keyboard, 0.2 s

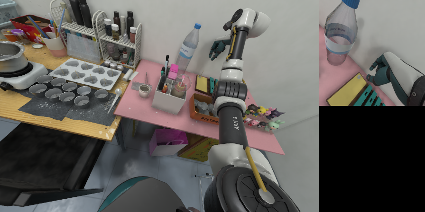R 377 253 622, -1 100 0, -12 0 99, 6, tips 15 32 125, 15 62 126, 6 43 74, -9 40 66, -21 39 59. Base. Head -38 36. Camera 430, 17 78 61, 98 -21 0

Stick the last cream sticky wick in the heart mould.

> d9 f39 w11 e1
